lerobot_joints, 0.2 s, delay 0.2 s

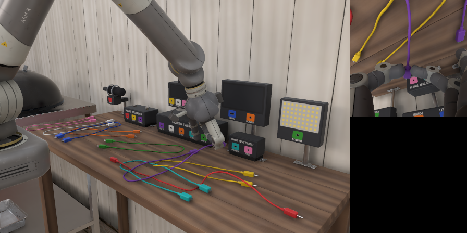R joints 60 27 36 113 -36 29 -71, 581 -280 82, 35 -12 -93, 53 85 9, 8, tips 0 -18 158, 30 95 176, 0 13 160, -30 99 174. Torso joints 718. Base. Camera -116 -783 392, 70 67 -25, 69 -72 0
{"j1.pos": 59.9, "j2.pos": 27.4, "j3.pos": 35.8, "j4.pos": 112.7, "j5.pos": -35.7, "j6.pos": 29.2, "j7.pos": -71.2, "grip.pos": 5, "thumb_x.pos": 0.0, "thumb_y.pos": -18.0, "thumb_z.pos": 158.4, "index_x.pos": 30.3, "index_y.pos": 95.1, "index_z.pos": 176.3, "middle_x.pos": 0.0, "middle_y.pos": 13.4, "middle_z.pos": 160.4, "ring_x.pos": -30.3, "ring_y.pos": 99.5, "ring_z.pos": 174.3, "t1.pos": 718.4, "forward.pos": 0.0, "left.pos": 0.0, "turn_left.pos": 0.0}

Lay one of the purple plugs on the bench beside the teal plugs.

{"j1.pos": 47.2, "j2.pos": 24.9, "j3.pos": 17.5, "j4.pos": 110.3, "j5.pos": -39.8, "j6.pos": 33.4, "j7.pos": -41.0, "grip.pos": 0, "thumb_x.pos": 0.0, "thumb_y.pos": -5.0, "thumb_z.pos": 150.5, "index_x.pos": 30.3, "index_y.pos": 99.2, "index_z.pos": 174.0, "middle_x.pos": 0.0, "middle_y.pos": -5.7, "middle_z.pos": 148.7, "ring_x.pos": -30.3, "ring_y.pos": 100.0, "ring_z.pos": 174.0, "t1.pos": 718.4, "forward.pos": 0.0, "left.pos": 0.0, "turn_left.pos": 0.0}
